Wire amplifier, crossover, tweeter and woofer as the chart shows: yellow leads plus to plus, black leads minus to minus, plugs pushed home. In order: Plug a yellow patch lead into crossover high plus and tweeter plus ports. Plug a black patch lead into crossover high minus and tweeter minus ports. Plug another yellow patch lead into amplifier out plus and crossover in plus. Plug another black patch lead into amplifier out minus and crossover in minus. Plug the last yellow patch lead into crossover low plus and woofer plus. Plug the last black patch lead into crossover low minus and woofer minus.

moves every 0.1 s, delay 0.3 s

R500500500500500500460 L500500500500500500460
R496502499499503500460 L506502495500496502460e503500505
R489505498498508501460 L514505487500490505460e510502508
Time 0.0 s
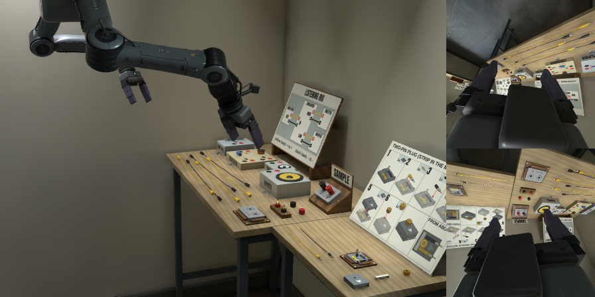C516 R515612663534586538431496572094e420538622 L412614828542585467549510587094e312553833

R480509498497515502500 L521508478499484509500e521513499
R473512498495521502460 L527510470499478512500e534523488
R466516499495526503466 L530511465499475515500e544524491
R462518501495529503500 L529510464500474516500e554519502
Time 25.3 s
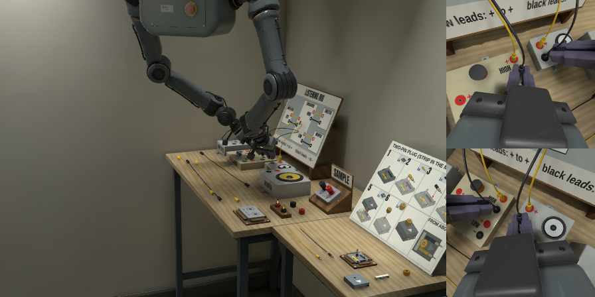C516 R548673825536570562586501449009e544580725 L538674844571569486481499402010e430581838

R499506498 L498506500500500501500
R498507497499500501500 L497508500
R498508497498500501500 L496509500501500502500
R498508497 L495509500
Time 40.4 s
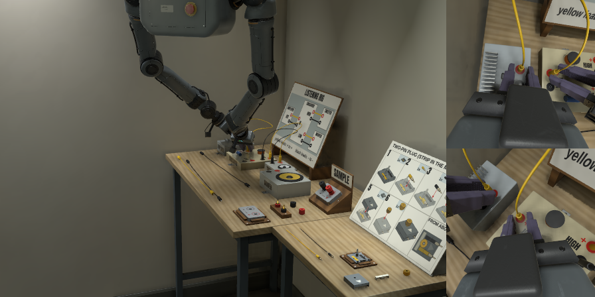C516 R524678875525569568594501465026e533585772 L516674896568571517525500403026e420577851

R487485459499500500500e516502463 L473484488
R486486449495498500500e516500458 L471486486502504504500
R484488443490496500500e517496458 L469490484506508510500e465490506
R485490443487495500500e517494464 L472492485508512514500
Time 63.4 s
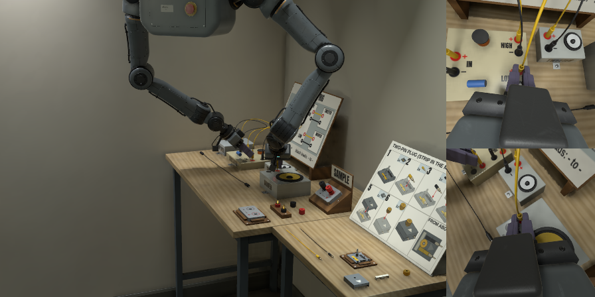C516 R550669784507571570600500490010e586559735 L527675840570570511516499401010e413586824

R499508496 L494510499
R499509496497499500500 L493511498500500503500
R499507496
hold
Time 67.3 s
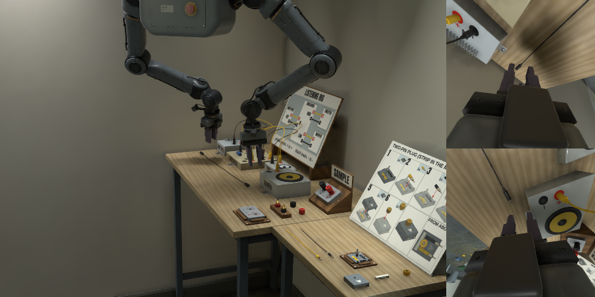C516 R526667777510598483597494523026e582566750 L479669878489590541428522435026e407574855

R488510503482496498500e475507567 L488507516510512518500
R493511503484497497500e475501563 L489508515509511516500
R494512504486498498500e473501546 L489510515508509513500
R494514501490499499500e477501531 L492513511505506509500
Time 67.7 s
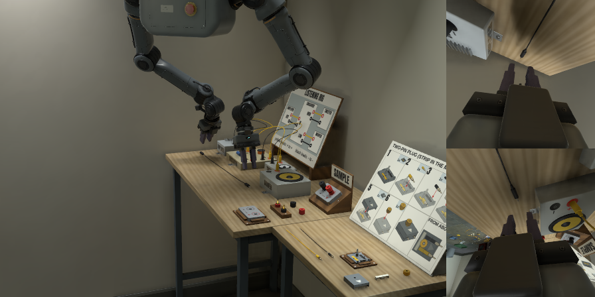C516 R521672778515590460595498531026e568575771 L473672886475578558412507452026e418572859

R495514502e484500521 L494514507502503504500
R497510502499500500500e491499512 L497509503
R499504500 L499503501
hold
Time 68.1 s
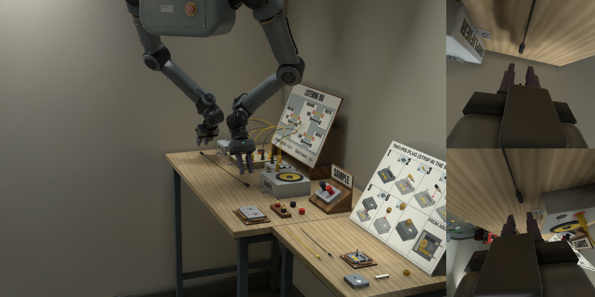C516 R519677779517585450595500532026e558575786 L470677890471571565409500459026e426572858

hold
hold
hold
hold
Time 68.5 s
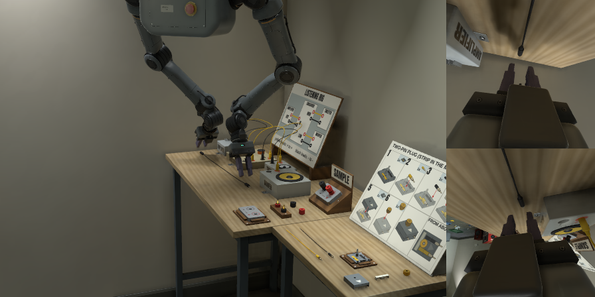C516 R519678779517585450595500532026e558574787 L470677890472571565409500459026e426571858

hold
L500501499
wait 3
R500502502498499499494 L502508502500500500494
R501505504495498498500e484500514 L504516503
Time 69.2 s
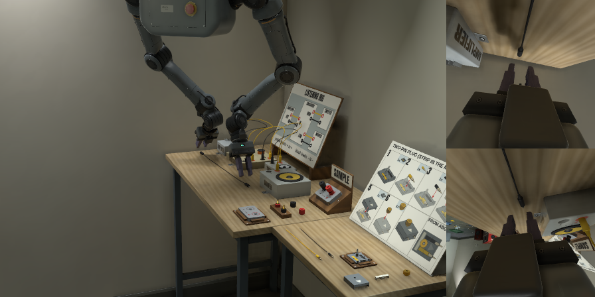C516 R519678779517585450595500532026e558575787 L470678890472571565409500459026e427572858

R501505503494497498500e479500518 L503517502
R502505503493497497500e476500517 L501515501500499500500
R501506501492497497500e471500517 L500513499
R501506501492497497500e467500517 L500509499
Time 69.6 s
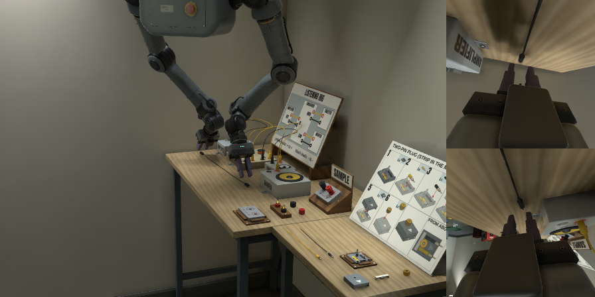C516 R519680780520582446594500535020e552575792 L471683891471571565409500459026e432573854

R502506501493497497500 L500504500
R501506501494497498500
R500508499496498499500
R500510500498499499500
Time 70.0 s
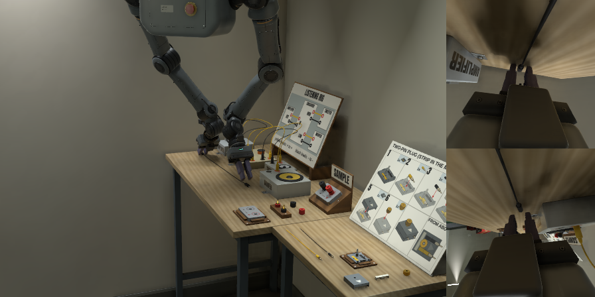C516 R520683780526574438592500539020e538575798 L471687891471571564409500459020e436574850

R501509501
R499507501
R500504500
hold
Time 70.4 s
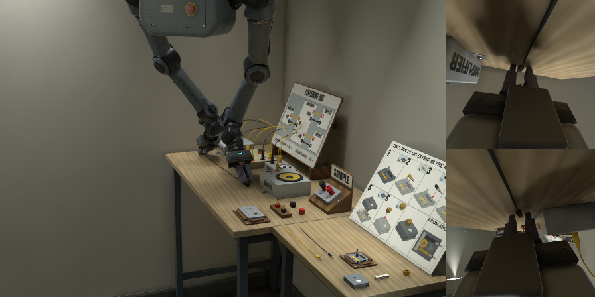C516 R520686780529570435591500541020e526576798 L471687891471571564409500459020e436574850

hold
hold
R501501498 L503501499500501500500 B500501502
R503501495501502500500 L508501498500502500500 B500503507
R504501492501503500500 L513500496500502500500 B500504512
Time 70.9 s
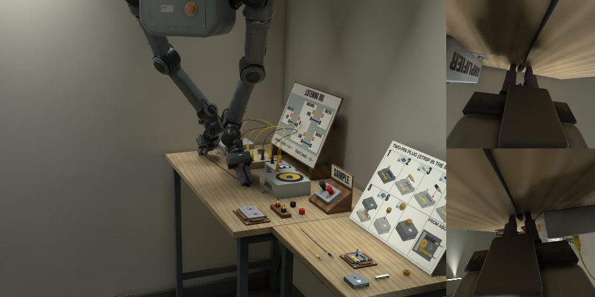C516 R520687781529570435591500541020e524576798 L471687891471571564409500459020e436574850

R505501490500503500500 L517500495500503500500 B501505515
R506501489500503500500 L519501494500504500500 B501506517
R507501488500504500500 L520500495500504500500 B501507519
R507501488500504500500 L520500495500503500500 B501507519
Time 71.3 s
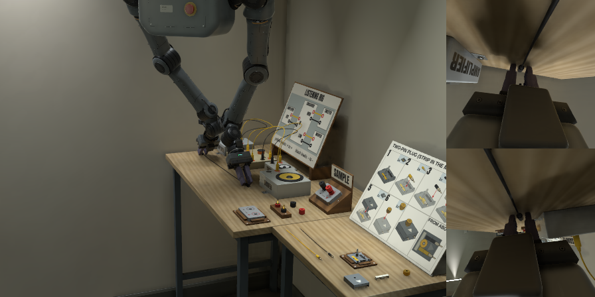C516 R520687780529571436591500541020e528577800 L471687891471571565409500459020e437574848

R506501489500504500500 L518500495500503500500 B501507517
R505501491 L516500495500503500500 B501506514
R503501493500502500500 L511500497 B501504511
L507500498500501500500 B500502507
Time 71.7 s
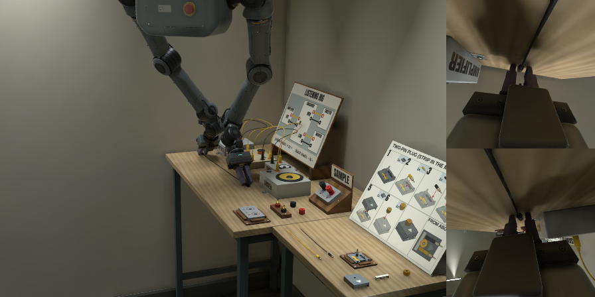C516 R520687780529571435591500541020e531577803 L471687891471571564409500459020e438574843

R500501499 L502500500500501500500
hold
hold
R500500500500500500480 L500500500500500500480
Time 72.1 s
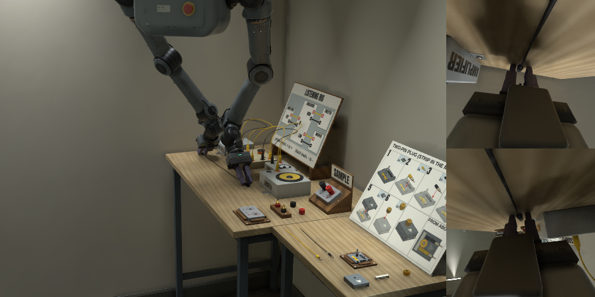C516 R520687781529570435591500541020e532577804 L470687891471571564409500459020e438574841

hold
hold
hold
hold
hold
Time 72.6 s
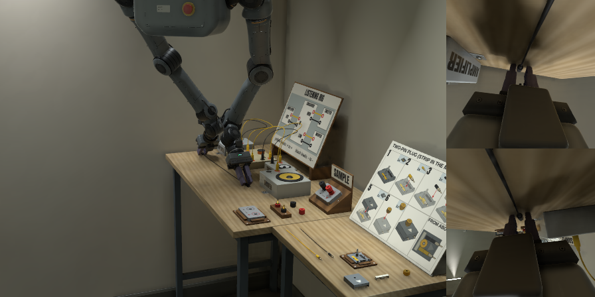C516 R520687780529570435591500541018e532577804 L471687891471571564409500459011e438574841

R500497500501500501500 L500497499
R500489500505500502500 L500490499
R501482501510501504500e553488497 L501484499
R500480500513503509500 L502482499499499499500
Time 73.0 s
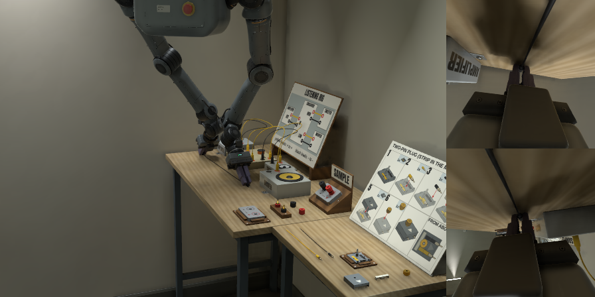C516 R520687780529571436591501541010e534577804 L470687891471571564409500459010e437574842

R498480498515506512500 L503482497498498497500
R497477498516510512500 L504479495494496493500
R498473499518512512500 L506475493490493489500
R500474501519512510500 L509474493488491485500
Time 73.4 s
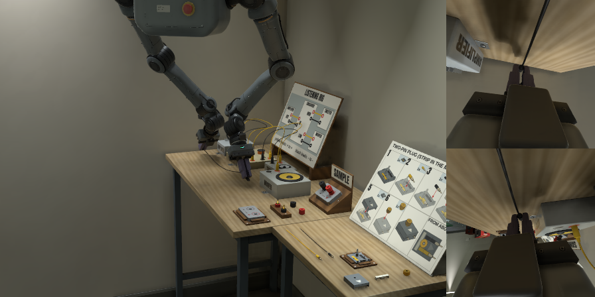C516 R520678780517585450593503538010e560571800 L471679890472572563409502458010e428572851

R502477499519512507500 L512477490486490483500
R502479499519512505500 L512480487485489482500
R505480499518511504500e532470459 L513482485485489482500
R507482499518510503500e526470461 L516484482485489482500
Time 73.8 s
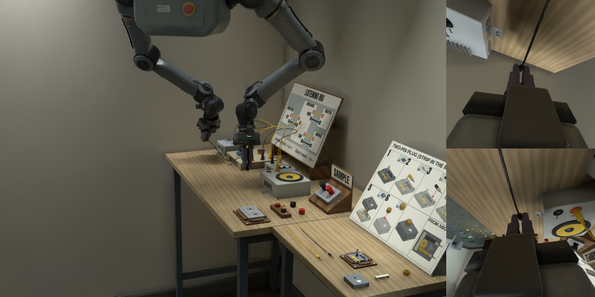C516 R520667781497596474597509522010e584559783 L475668886482587546417512446009e411572856

R508484500518510502500 L518485481485489482500
R510486500517509501500 L520488478485489482500
R512489500517508499500 L521490476486489482500
R513491500518507499500 L523492474486489482500
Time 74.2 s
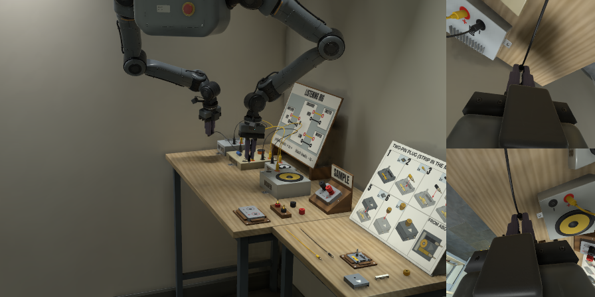C516 R522658780490600501599509508010e595546766 L482660879503597524432519429009e402577848

R514492499518507498500 L524495472485489482500
R516495500518506497500e493505476 L525498470485490482500
R516498499519505497500e490509475 L525500470485490482500
R515500498520504497500e488513480 L525503469485489481500
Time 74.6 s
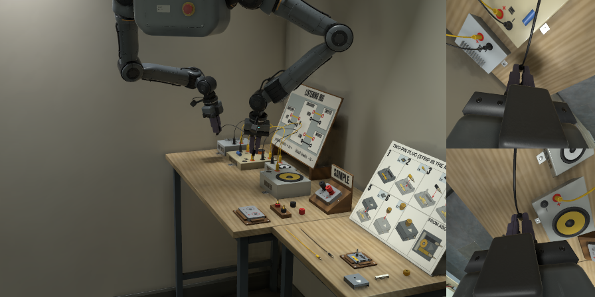C516 R527653781493596527600508498010e597542754 L493656868528596505451518415009e399581838

R515503498521503497500 L526506468486489481500
R516507499522502497500 L528510466486489482500
R516510499520501496500 L529514465487490483500
R513515500514498495500e483518490 L528520466492494488500
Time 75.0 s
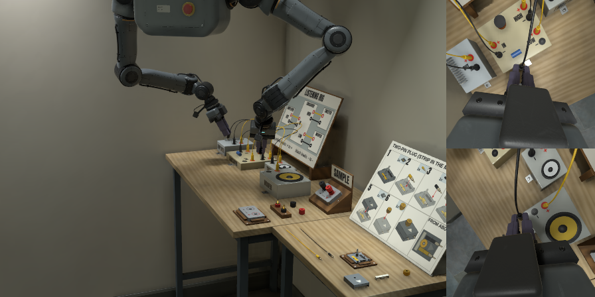C516 R534653780498584553600506493010e593546746 L504657854554584491470509405009e399585827

R510519501507495495500 L523523471496497494500
R508520501502496496500 L516522481
R504517501 L508519491
R500513500 L502513498
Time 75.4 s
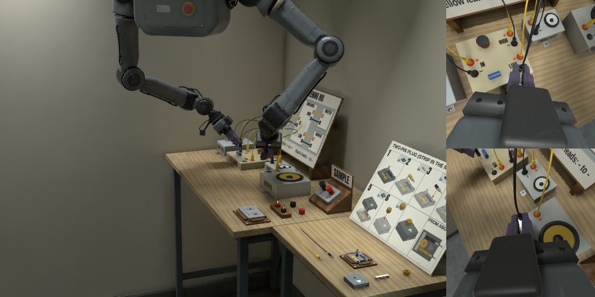C516 R540659780501571571600502497010e586554742 L516665840569571487481500402009e405587818

R499508500 L501507499
R500504500 L500504500
R501502500 L499503500
R500501500
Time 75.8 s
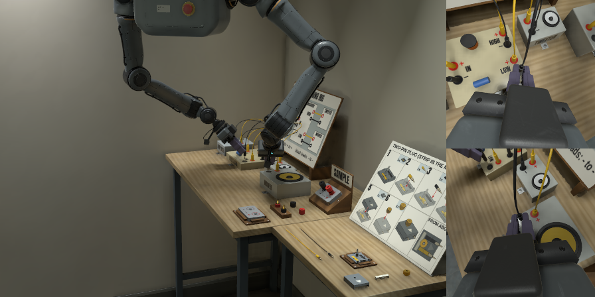C516 R541665781501571571600500498010e583557743 L519671837569571487481500402009e410587818

R500501500 L500501500
hold
hold
hold
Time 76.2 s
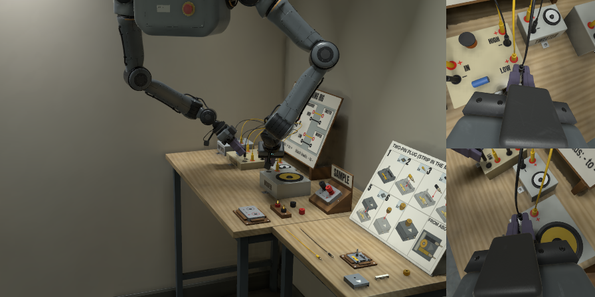C516 R541666781501571570600500498010e583558743 L518672837569571487481500402009e410587818

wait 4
R499503501501500500500 L500502501
R499505501 L500503501499500499500
R499505500 L500503500
R500504499 L500504500
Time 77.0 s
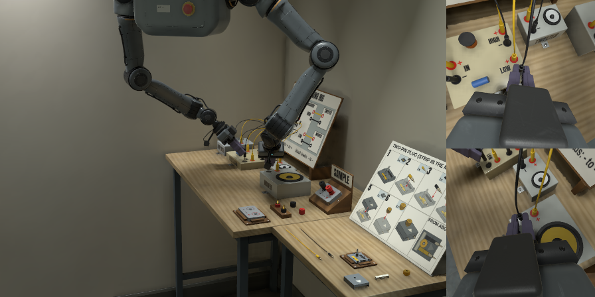C516 R541666781501571571600500498010e582558743 L518673837569571487481500402009e410587818

R501505499 L500504500
R500505500 L499505500
R499505499 L498506500500500501500
R499506498499499500500 L497507500500500502500
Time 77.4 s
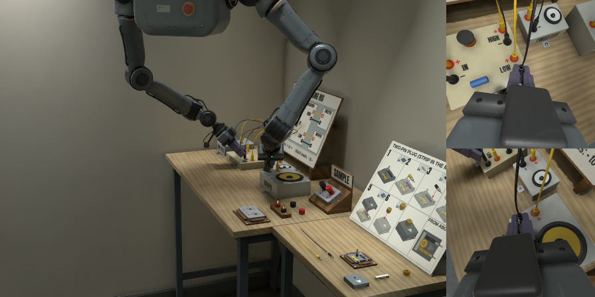C516 R541668781501570571600500498010e581560743 L518674838570570486481499402009e411586819

R499507498 L496509500
R499507497498500500500 L496508500
R499508497 L495509500500499502500
R499508496 L494510500501499503500
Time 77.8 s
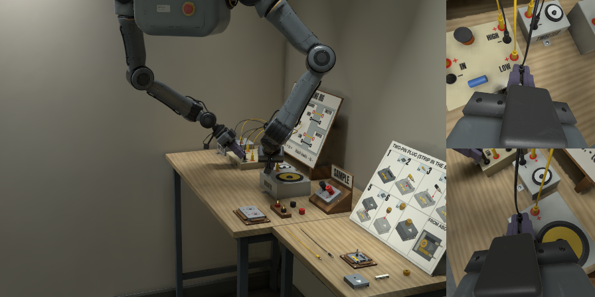C516 R541670781501570572600500499010e580561743 L518676838570570486481499402009e412586820

L494510500
R499504497
R499503498 L497504500500500502500
R500501500499500500500 L499502500500500501500
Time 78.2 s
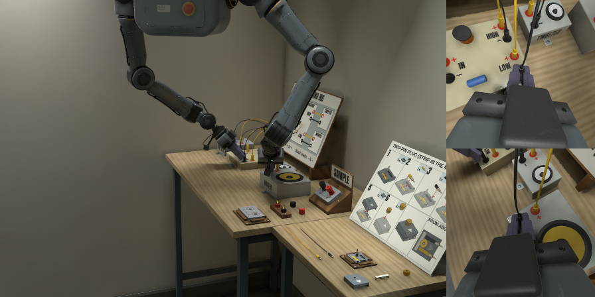C516 R541671781501570572600500499010e579562742 L518677838570570486481500402009e413586819

L500501500
hold
hold
hold
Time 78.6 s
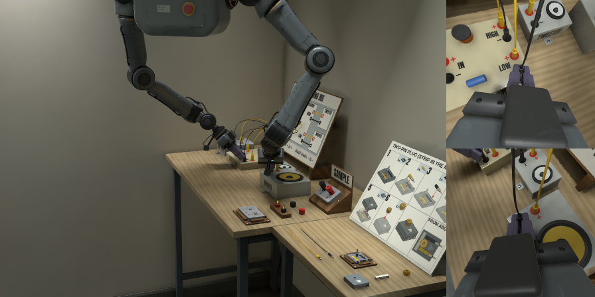C516 R541671781501570571600500499010e579562743 L518677838570571486481499402009e413586820

hold
hold
hold
R500501500500500500522 L500501500500500500523
